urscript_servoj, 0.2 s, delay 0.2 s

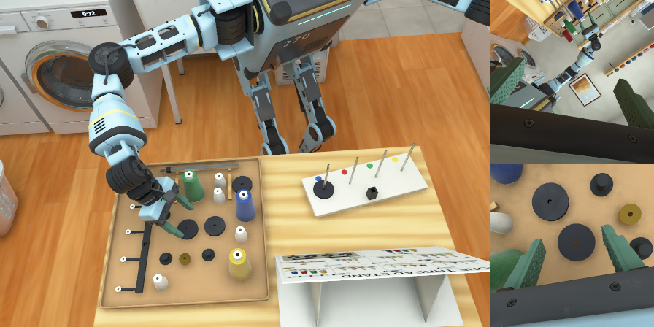R joints 116 93 -98 86 -62 63 -64, 444 -577 66, 33 36 -87, 74 -67 1, 70. L joints 116 28 -57 41 135 -104 52, 616 184 317, -27 -89 -38, 50 -46 73, 110. Torso joints 379. Base. Camera 954 -587 1008, -52 20 -83, 44 89 -6
servoj([2.0183, 1.6281, -1.7055, 1.5062, -1.0880, 1.1073, -1.1186]) # right
rq_move(93) # right
servoj([2.0306, 0.4854, -1.0006, 0.7189, 2.3546, -1.8207, 0.9042]) # left
rq_move(0) # left
set_torso([0.379])
set_base([0.000, 0.000, 0.0000])

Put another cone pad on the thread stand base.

servoj([1.9348, 1.5893, -1.7618, 1.4659, -1.0270, 0.9879, -1.1991]) # right
servoj([2.0303, 0.4860, -1.0004, 0.7198, 2.3549, -1.8206, 0.9044]) # left
set_base([0.000, 0.000, -0.0002])
